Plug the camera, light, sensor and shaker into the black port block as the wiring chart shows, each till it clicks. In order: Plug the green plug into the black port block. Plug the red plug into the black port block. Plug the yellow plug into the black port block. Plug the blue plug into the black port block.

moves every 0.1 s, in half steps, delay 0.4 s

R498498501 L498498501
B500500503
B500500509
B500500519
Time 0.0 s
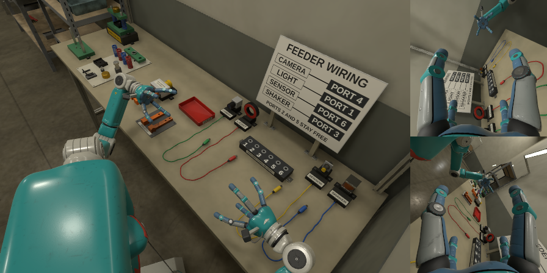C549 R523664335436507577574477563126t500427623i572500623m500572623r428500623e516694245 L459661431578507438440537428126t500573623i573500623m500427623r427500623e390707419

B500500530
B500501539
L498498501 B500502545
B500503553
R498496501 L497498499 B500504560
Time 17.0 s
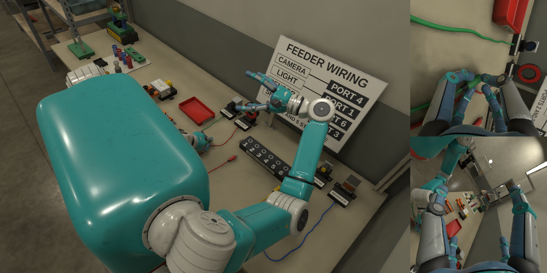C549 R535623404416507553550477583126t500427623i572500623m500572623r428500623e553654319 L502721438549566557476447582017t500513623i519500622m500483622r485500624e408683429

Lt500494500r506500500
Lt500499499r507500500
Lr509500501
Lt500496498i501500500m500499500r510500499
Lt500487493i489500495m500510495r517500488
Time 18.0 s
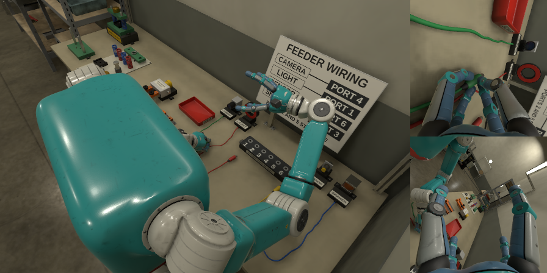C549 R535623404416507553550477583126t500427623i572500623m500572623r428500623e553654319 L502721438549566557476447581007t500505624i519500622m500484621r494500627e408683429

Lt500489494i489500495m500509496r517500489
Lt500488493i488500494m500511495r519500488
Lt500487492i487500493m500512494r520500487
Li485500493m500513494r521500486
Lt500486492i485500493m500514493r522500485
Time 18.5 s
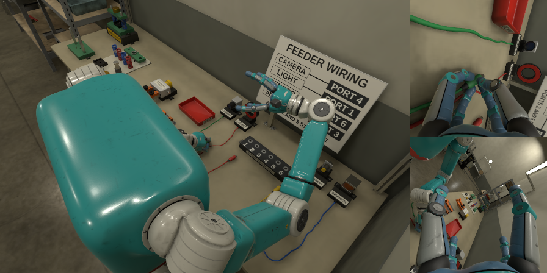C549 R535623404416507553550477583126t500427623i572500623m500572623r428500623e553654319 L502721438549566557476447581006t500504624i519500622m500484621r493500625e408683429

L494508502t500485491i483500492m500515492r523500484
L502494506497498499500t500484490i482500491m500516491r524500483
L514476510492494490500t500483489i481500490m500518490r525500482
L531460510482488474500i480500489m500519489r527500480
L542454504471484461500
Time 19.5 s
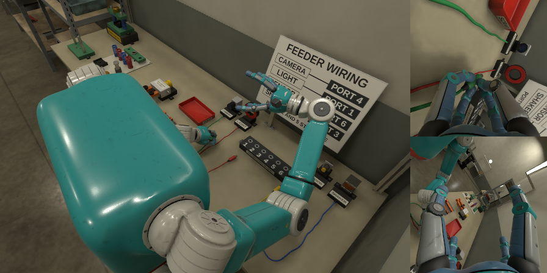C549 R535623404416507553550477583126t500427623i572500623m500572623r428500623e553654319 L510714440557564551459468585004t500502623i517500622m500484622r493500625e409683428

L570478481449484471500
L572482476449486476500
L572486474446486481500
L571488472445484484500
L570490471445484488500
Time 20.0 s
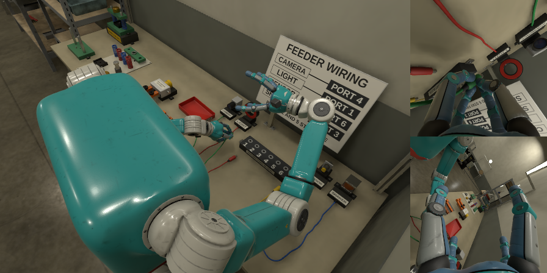C549 R535623404416507553550477583126t500427623i572500623m500572623r428500623e552654319 L528706436571561535443522579004t500502623i517500622m500484622r493500625e418686422

L568494469444484492500
L566496470444484497500
L562500471443484501500
L558502471444482505500t500484489i480500488m500521488r528500479
L549504472448480510500t500485490i481500490m500519490r526500481
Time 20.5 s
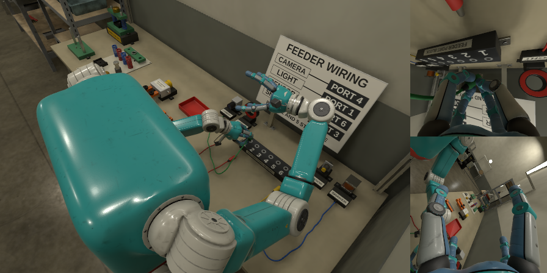C549 R535623404416507553550477583126t500427623i572500623m500572623r428500623e552654319 L548703429577562515440565546004t500502623i517500622m500484622r493500625e435686414

L541506472450482516500m500519489e558470501
L534506475452480521500e555466512
L527508480454476525500t500484489i480500489m500521488r528500479e553464517
L519508481461476527500t500485490i482500490m500520489r526500481e546466511
L509508484470480528500e542470504
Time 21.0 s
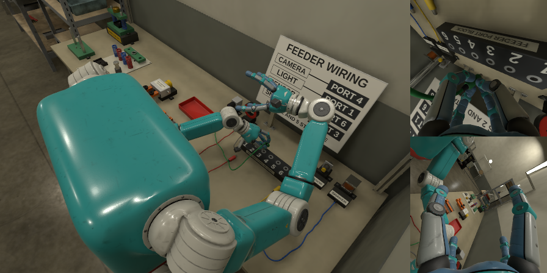C549 R535623404416507553550477583126t500427623i572500623m500572623r428500623e552654319 L566705419573568492431572492004t500502622i517500622m500484622r493500625e457678409

L502506487478484521500e529478503
L497504492488490513500e513488506
L497502497494496506500e505494509
L497500499499498503500
hold
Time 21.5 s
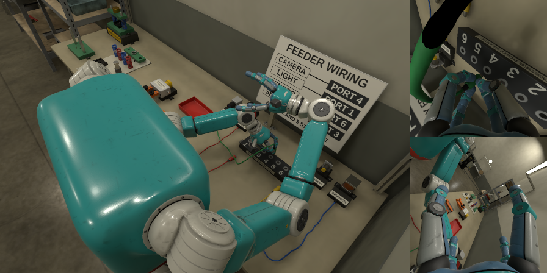C549 R535623404416507553550477583126t500427623i572500623m500572623r428500623e553654319 L570708415559578480423548458004t500502622i517500622m500484622r493500625e467670411

hold
hold
L496498499498500505500t500484489i480500489m500522487r528500479
L492498501497500510500t500483488i479500487m500523485r530500477
L492498503497500510500i478499487r530500476
L496500501498500507500m499524485
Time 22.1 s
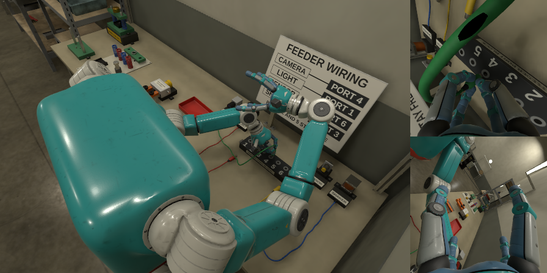C549 R535623404416507553550477583126t500427623i572500623m500572623r428500623e553654319 L570709414556580479422542453004t500502622i517500622m500484622r493500625e469669412

L497504499
L497506499i479499487m499524485
L497506499i479499487m499524485
L497508499501500502500m499524485
L497512499i479499487m499524485
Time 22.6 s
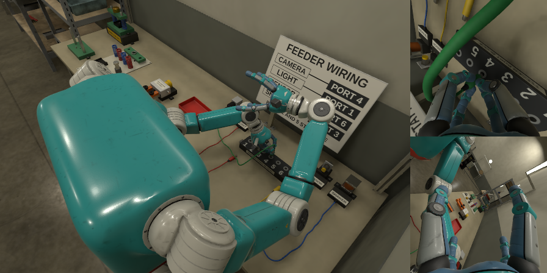C549 R535623404416507553550477583126t500427623i572500623m500572623r428500623e553654319 L569709414551583477420536453004t500501622i516500621m500484622r493500625e471667413

L497514499t500481486i475500484m500526483r533500473
L497512499t500479483i472500480m500529479r535500468
L497510499499500503500t500477481i469500478m500532476r538500464
hold
Li470500478
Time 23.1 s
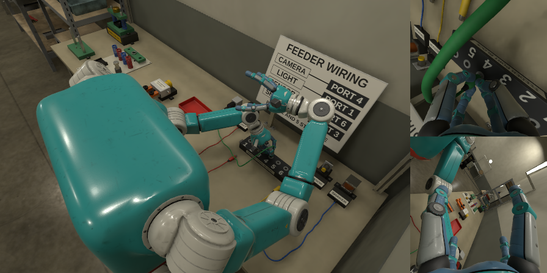C549 R535623404416507553550477583126t500427623i572500623m500572623r428500623e553654319 L569711414550584478419536453004t500501622i516500621m500484622r493500625e471667413

hold
L497514499
L497520499
L496524499499500504500
L496528499
L497528499
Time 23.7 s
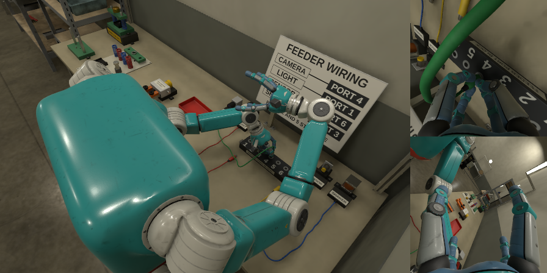C549 R535623404416507553550477583126t500427623i572500623m500572623r428500623e552654319 L569712414550583477419535453003t500501622i516500621m500484622r494500625e471667413

L496532499502500506500
hold
hold
L496520501499500504500
L498508501
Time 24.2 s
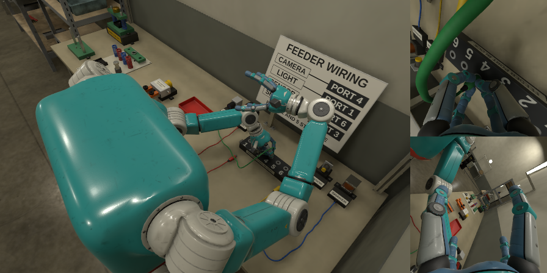C549 R535623404416507553550477583126t500427623i572500623m500572623r428500623e552654319 L569713414551583477420536453003t500500621i516500621m500483622r494500625e471666413

L498498501501498502500
L500490500502498499500
hold
L500494500
L500496500
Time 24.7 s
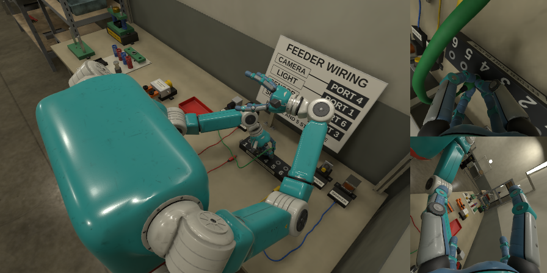C549 R535623404416507553550477583126t500427623i572500623m500572623r428500623e552654319 L569714414550583477419535453003t500500621i516500621m500483622r494500625e471667413

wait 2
Lt500486490i480500488m500522487r526500481
Lt500498499i496500499m500504499r505500498
Lt500501500i501500500m500499500r499500500
Lt500502500i503500500m500497500r498500500
L500498500t500503500i503500500m500496500r498500499
Lt500509500i506500500m500493500r494500498
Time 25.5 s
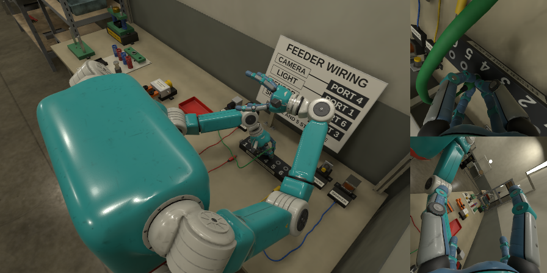C549 R535623404416507553550477583126t500427623i572500623m500572623r428500623e553654319 L568713414550584478419535453003t500500621i516500621m500483622r493500625e471667413

Lt500519502i518500501m500483501r484500498
Lt500520501i521500500m500486500
Lt500515501i514500501m500493500
Lt500508500i503500500m500501500r491500500
Lt500506501i495500501m500505501r492500501
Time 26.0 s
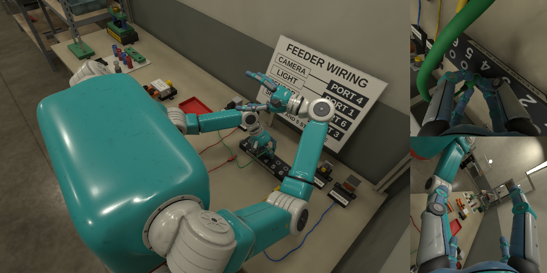C549 R535623404416507553550477583126t500427623i572500623m500572623r428500623e553654319 L569713414550583478420536453016t500507622i521500622m500477622r488500624e471667413

L496498499t500504501r495500501
L494494500t500503501i494500500m500505500r497500501
L492490501i495500500r499500501
L489482504i495500500
L485470505t500498499i497500499m500504499r503500499
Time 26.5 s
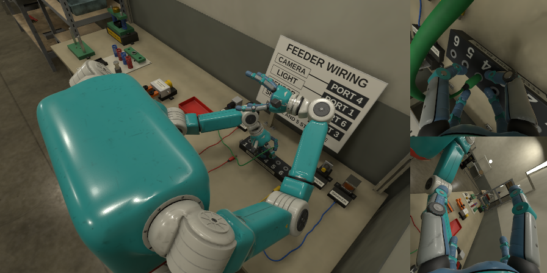C549 R535623404416507553550477583126t500427623i572500623m500572623r428500623e553654319 L569713414551583478420536452041t500524622i534500623m500470623r476500622e471667413

L474456505t500500501i497500500m500501500r501500500
L460440506t500500501r499500500
L450436507504506492500t500501500r499500500e459528515
L450446503515520478500r499500500
L453460498528532466500
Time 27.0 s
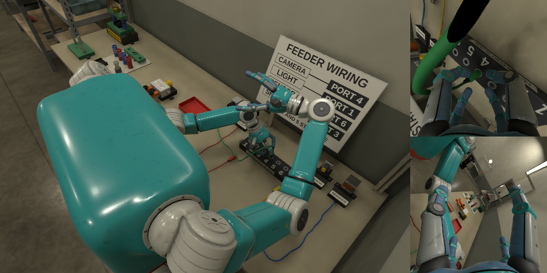C549 R535623404416507553550477583126t500427623i572500623m500572623r428500623e553654319 L566708415550584478420536453037t500525623i527500623m500475623r475500623e469669413

L454468495536534464500
L452474492541532466500
L452478490545530471500
L452482490548530474500
L454488489552528479500
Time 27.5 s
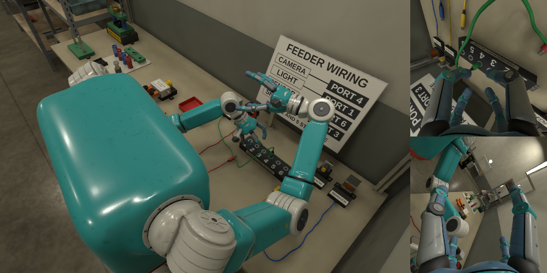C549 R535623404416507553550477583126t500427623i572500623m500572623r428500623e553654319 L552694416564575482423560478038t500526623i526500623m500475623r474500623e451679417

L455492488554526485500
L457496486555524489500
L457502486557524492500
L459506485557524499500
L461510486558522502500
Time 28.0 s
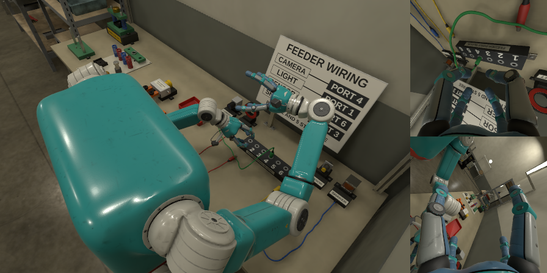C549 R535623404416507553550477583126t500427623i572500623m500572623r428500623e553654319 L541690414575566494437574525038t500526623i526500623m500475623r474500623e436683422

L466514487557522505500
L467520486557522509500
L470522487557522511500
L473526489557522516500
L477530489555520518500
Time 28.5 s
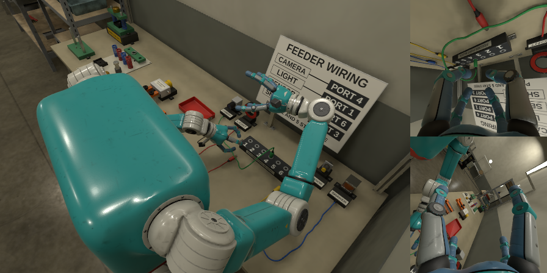C549 R535623404416507553550477583126t500427623i572500623m500572623r428500623e553654319 L530692411578562512451548573038t500526623i526500623m500475623r474500623e426683428

L482536492554520521500
L487538494552522526500
L492540494549522529500
L497540497546520528500
L500536500539518524500
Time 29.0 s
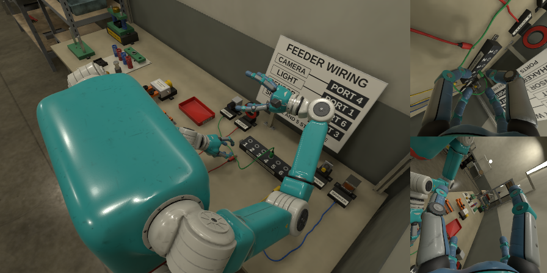C549 R535623404416507553550477583126t500427623i572500623m500572623r428500623e553654319 L522700408573562530466495594038t500526623i526500623m500475623r474500623e426681433

L500528500526514520500
L500518500515510514500
L502508499508504506500
hold
hold
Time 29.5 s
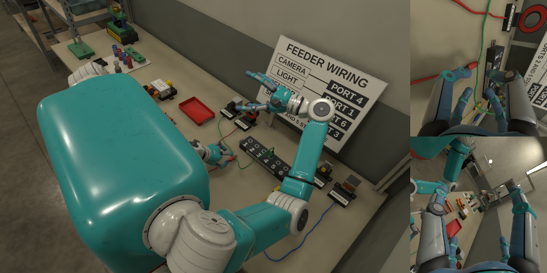C549 R535623404416507553550477583126t500427623i572500623m500572623r428500623e553654319 L521711408564564543491451587038t500526623i526500623m500475623r474500623e434678435

hold
hold
L503506503493500511500
L506518506488500519500
L512522509482498526500
L515522512477498532500
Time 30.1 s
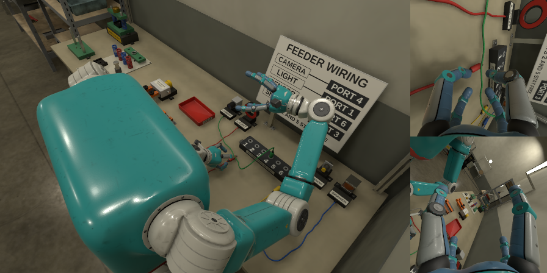C549 R535623404416507553550477583126t500427623i572500623m500572623r428500623e553654319 L521713408563564544496446584038t500526623i526500623m500475623r474500623e436678435

L515518512478498533500
L517514513479498531500
L529508521485498518500
L538502529
L541500532
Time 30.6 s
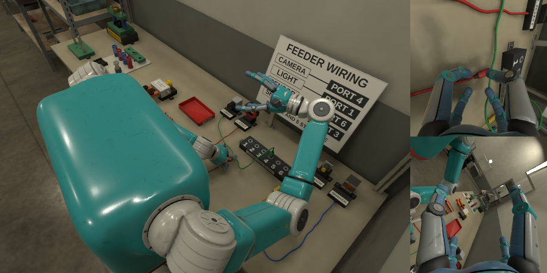C549 R535623404416507553550477583126t500427623i572500623m500572623r428500623e553654319 L524719411543584532506462592038t500526623i526500623m500475623r474500623e442676435

L541498530
L534496524
L523496517502500499500
L504496505507500491500
L486496490515500482500
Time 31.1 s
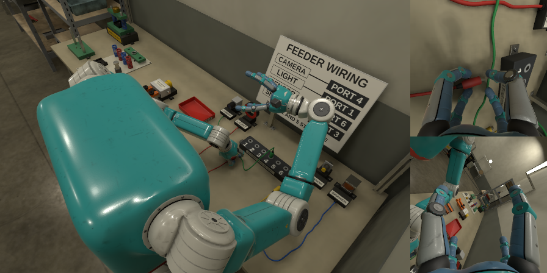C549 R535623404416507553550477583126t500427623i572500623m500572623r428500623e552654319 L533721417536589527508469595038t500526623i526500623m500475623r474500623e449672436

L472496480520500474500
L465494474523500468500
L470498477521500469500
L479500482518500474500
L488500490511500483500
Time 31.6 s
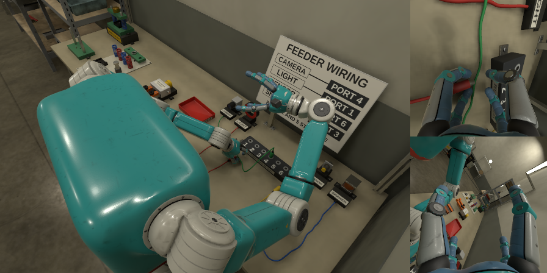C549 R535623404416507553550477583126t500427623i572500623m500572623r428500623e552654319 L536721419544583533505461592038t500526623i526500623m500475623r474500623e450672436

L494502494506500492500
hold
hold
Lm500498500
hold
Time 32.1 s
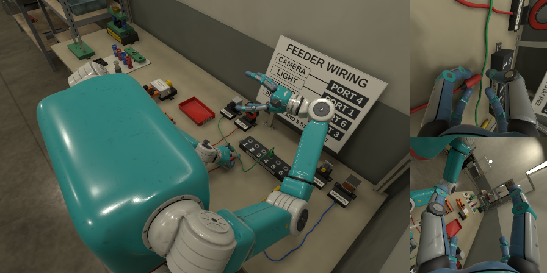C549 R535623404416507553550477583126t500427623i572500623m500572623r428500623e553654319 L530721415560566545494447585037t500526623i525500623m500475623r474500623e441677434

Lt500497500i497500500m500503500r504500500
L497502499t500496500i496500500r505500500
L499502498t500496500
L499502498t500496500i496500500m500503500r505500500
Lt500496500i496500501m500503501r505500500
L497502499t500496500m500503501r505500500
Lt500496500i502500500m500498501r505500500
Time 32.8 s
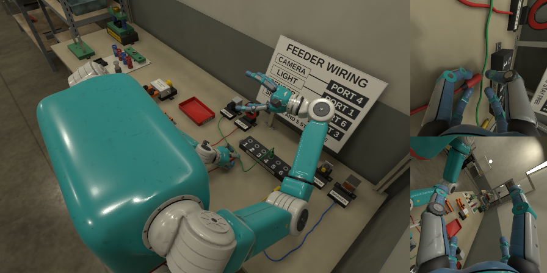C549 R535623404416507553550477583126t500427623i572500623m500572623r428500623e552654319 L530721415561565546494446584033t500524623i522500623m500478623r477500623e440677433

Lt500496500r505500500
Lt500496500r505500500
Lt500496501r505500500
Lt500496501r505500500
Lt500495500r506500500
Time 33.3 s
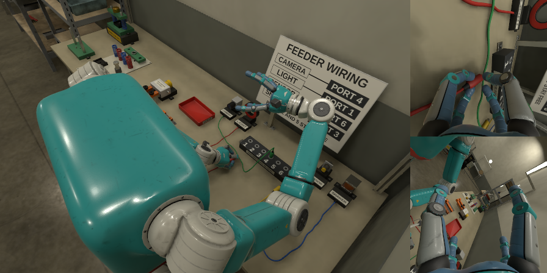C549 R535623404416507553550477583126t500427623i572500623m500572623r428500623e552654319 L530721414561565546494446584022t500517623i519500623m500481623r484500623e440678433

Lt500494500i502500501r506500500
Lt500494500r506500500
Lt500494500r506500500
Lt500497499i500500501m500501500r503500498
Lt500490493i489500495m500512494r515500490
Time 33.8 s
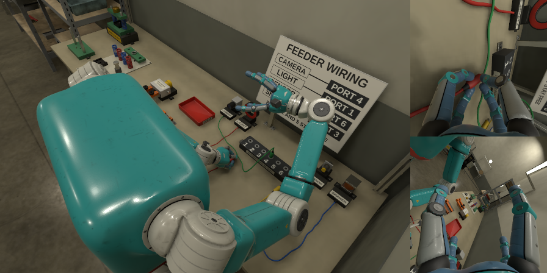C549 R535623404416507553550477583126t500427623i572500623m500572623r428500623e553654319 L530722414561565546494446584017t500512624i519500622m500481623r490500624e440678433

L497502499t500483487i477500487m500523487r525500480
Lt500479483i471500481m500529481r531500473
Lt500480485m500527483r530500474
hold
L497496499i473500483
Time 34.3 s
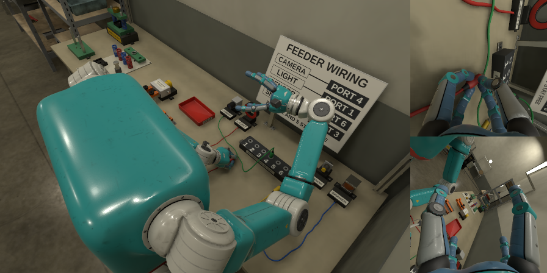C549 R535623404416507553550477583126t500427623i572500623m500572623r428500623e553654319 L530722414561565546494446584012t500507624i519500622m500482622r494500624e440678433

L494484496494498496500
L492470494487492488500
L493460498475484477500t500487491i481500489m500518490r523500483
L496458501461478469500t500488492i481500490r522500484
L502462506454476468500
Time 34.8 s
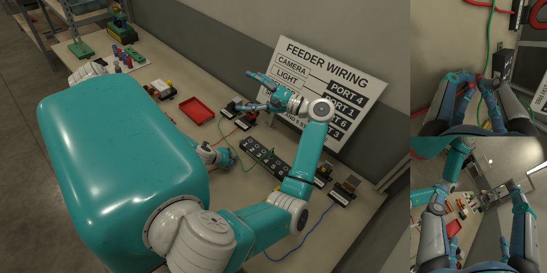C549 R535623404416507553550477583126t500427623i572500623m500572623r428500623e553654319 L530722414561565546494446584006t500504621i517500621m500484621r495500623e440678433

L506466511452476468500
L510470516451476471500
L513472519450478473500
L516474520449478476500
L517476524448478478500
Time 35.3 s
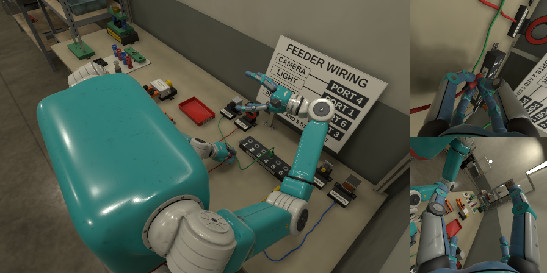C549 R535623404416507553550477583126t500427623i572500623m500572623r428500623e553654319 L529712414569562537468480593007t500505622i517500622m500484621r495500623e430681432

L520480525446478481500i481501489
L522482526446478485500
L524486525445478490500
L525488527444478492500i480501489m501518491
L525492529443478495500i480501489m501518491
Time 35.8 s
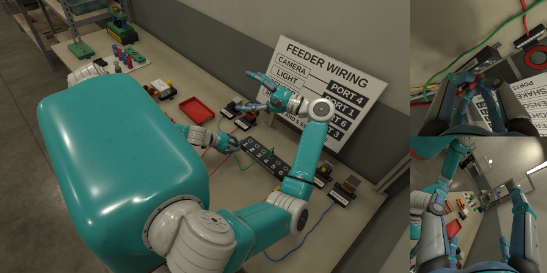C549 R535623404416507553550477583126t500427623i572500623m500572623r428500623e553654319 L533706419576560525451529582007t500505622i517500622m500484621r495500623e425682430

L525494527444476499500i480501489
L524494525444476503500i481501489m501518490
L522496526445476507500i481501489m501518490
L521500524447474513500i481501489m501518490
L519502523449472516500i480501489m501518490
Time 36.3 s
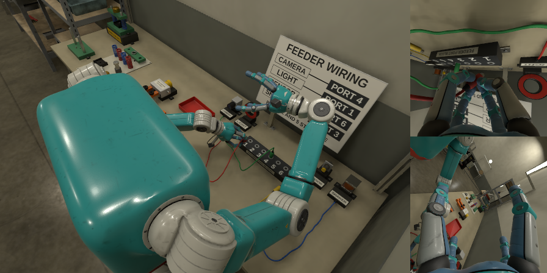C549 R535623404416507553550477583126t500427623i572500623m500572623r428500623e553654319 L540703427579561509441569543007t500505622i517500622m500484622r495500623e428682429

L518504519451470522500i481501489m501518490
L514506516454470525500i481501489m501518490
L510504511462470524500i481501489m501518490
L506506506469474526500i480501489m501518490
L504506505478480521500i481501489m501518490
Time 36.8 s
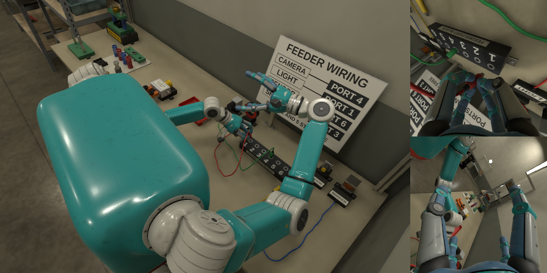C549 R535623404416507553550477583126t500427623i572500623m500572623r428500623e552654319 L547703433573568494431572489007t500505622i517500622m500484622r495500623e438681428

L501504502488486513500i481501489m501518490
L498502501496492508500i481501489m501518490
L500498500499498503500i480501489m501518490
Li480501489m501518490
Li481501489m501518490
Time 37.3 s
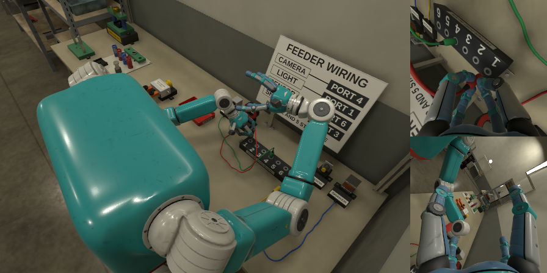C549 R535623404416507553550477583126t500427623i572500623m500572623r428500623e552654319 L549705436558580485426545450007t500505622i517500622m500484622r495500623e449677427

Li481501489m501518490
Li480501489m501518490
Li480501489m501518490
Li480501489m501518490
Lt500486490i479501487m501520488r524500482
L497502497502500499500t500485489i477501486m501521487r525500480
L497508497503500497500t500484489i477501486m502522487
L499508496i477502486m502521487r526500480
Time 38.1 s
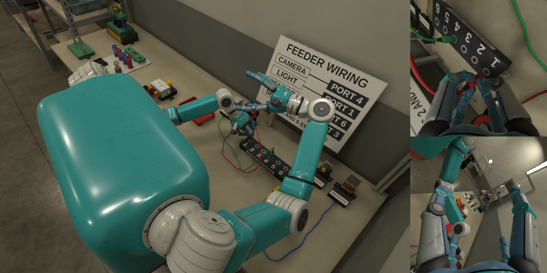C549 R535623404416507553550477583126t500427623i572500623m500572623r428500623e553654319 L549706436556581485426541446007t500505622i517500622m500484622r495500623e451676427

L499506498502500499500i477502486m502521487
L497506499i477502486m502521487
L497506499i477502485m502521487
L497506499i477502485m502521487
L498508501i477502485m502521487
L497510499i477502486m502521487
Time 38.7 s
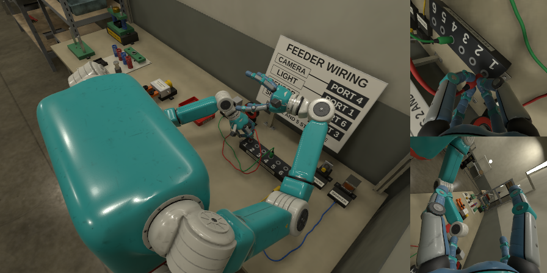C549 R535623404416507553550477583126t500427623i572500623m500572623r428500623e553654319 L549708436557581487427543447007t500505621i517500622m500484622r495500623e450677426

L497512497t500482487i474502483m502524484r528500476
L497510497499500503500t500480485i471502480m502527481r531500472
L499508498t500478483i469502477m502530479r533500469
Li469502477m502530479
Li469502477m502530479
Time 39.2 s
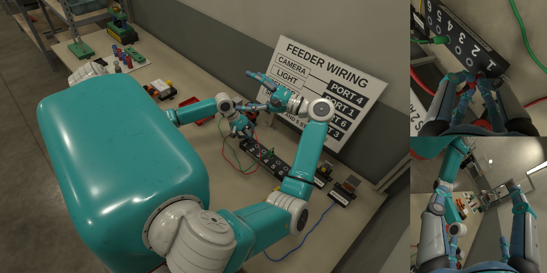C549 R535623404416507553550477583126t500427623i572500623m500572623r428500623e553654319 L549711436558581487427543447007t500505621i517500621m500484622r495500623e449677425

Li469502477m502530479
L497512497i469502477m502530479
L497516497i469502477m502530479
L497522497499500504500i469502477m502530479
L497526497i469502478m502530479
